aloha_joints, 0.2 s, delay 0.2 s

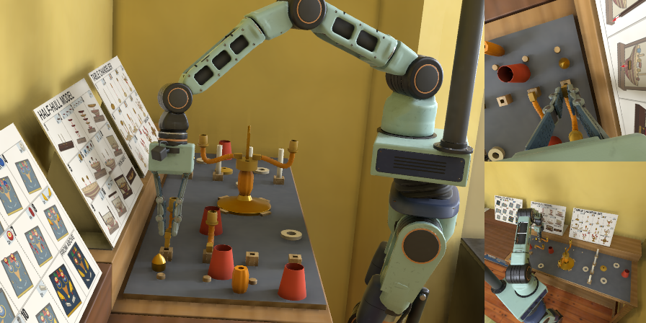R joints -37 60 3 70 8 47 106, 504 425 887, -5 15 -99, 96 27 0, 13. Torso joints 440. Base. Camera 8 1759 1418, 24 -94 -26, -96 -26 6
[-0.640, 1.054, 0.047, 1.218, 0.148, 0.817, 1.859, 0.09, 0.440, 0.000, 0.000, 0.000]

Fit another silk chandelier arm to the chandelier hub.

[-0.546, 0.922, 0.117, 1.331, 0.073, 0.892, 1.544, 0.05, 0.440, 0.000, 0.000, 0.000]
